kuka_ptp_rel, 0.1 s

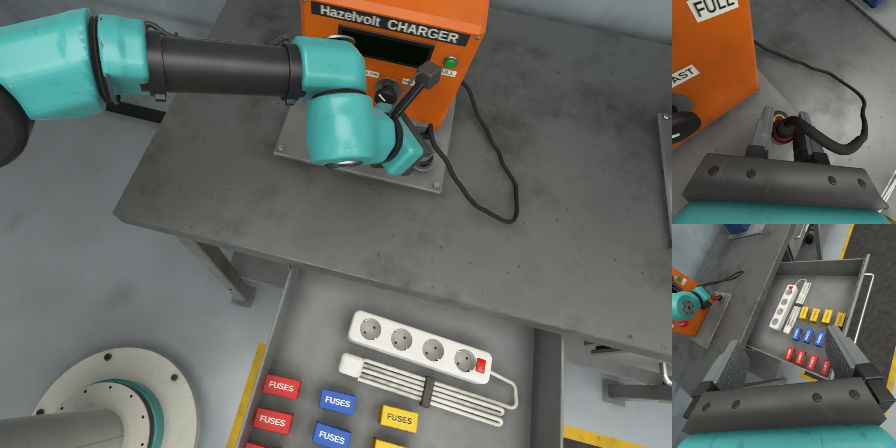R joints -14 6 126 72 -25 118, 521 -217 1114, 84 -1 -54, -17 -96 -24, 94. L joints -4 67 42 131 -23 34, 960 124 953, 81 3 -58, 5 -100 1, 27. Camera 667 -132 1451, 20 34 -92, 91 -41 4

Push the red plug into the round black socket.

L: PTP_REL {A1 0.26, A2 1.68, A3 -2.98, A4 2.35, A5 -0.77, A6 -2.66}
L: GRIP(0.0)
